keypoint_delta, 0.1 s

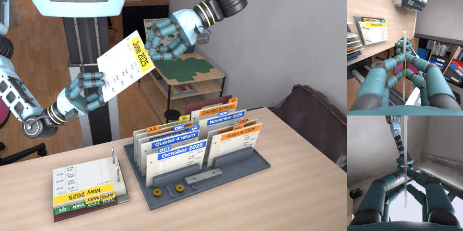R -170 337 594, 79 -58 19, -53 -81 -25, 0, tips 19 -7 131, 19 9 131, -19 9 131, -19 -7 131. L -37 244 605, -81 56 -20, -51 -82 -25, 0, tips 19 6 130, 19 -5 130, -19 -6 130, -19 5 131. Base. Camera 1438, 4 59 81, 100 -6 0

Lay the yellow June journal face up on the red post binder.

R500500500t500526483i500462473m500463473r500535473 L501499500500500500500500500t500501500i500501500m500500499r500499500 B500500500
